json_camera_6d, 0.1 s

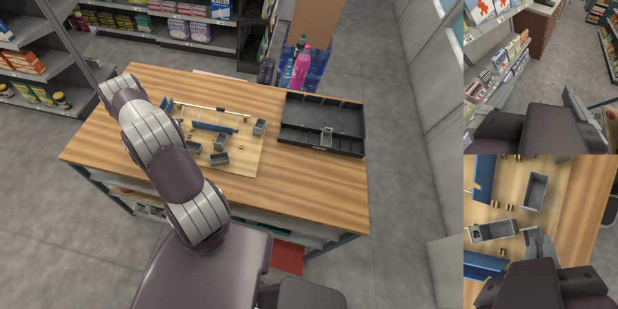R -276 -45 945, 34 46 82, 14 83 -53, 14. L -489 588 256, -87 23 44, 5 -85 53, 94. Base. Head -75 58. Camera 1711, 0 -53 -85
{"right": {"position": [-0.276, -0.045, 0.945], "rotation": [0.930, -0.298, -0.217, 0.144, 0.835, -0.531], "gripper": 0.014}, "left": {"position": [-0.489, 0.588, 0.256], "rotation": [-0.497, -0.480, -0.723, 0.047, -0.847, 0.530], "gripper": 0.094}, "base": [0.000, 0.000, 0.000], "head": [-1.311, 1.015]}

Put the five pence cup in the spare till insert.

{"right": {"position": [-0.275, -0.035, 0.961], "rotation": [0.931, -0.297, -0.214, 0.145, 0.836, -0.528], "gripper": 0.014}, "left": {"position": [-0.489, 0.589, 0.256], "rotation": [-0.497, -0.480, -0.723, 0.047, -0.847, 0.529], "gripper": 0.094}, "base": [0.000, 0.000, 0.000], "head": [-1.311, 1.015]}
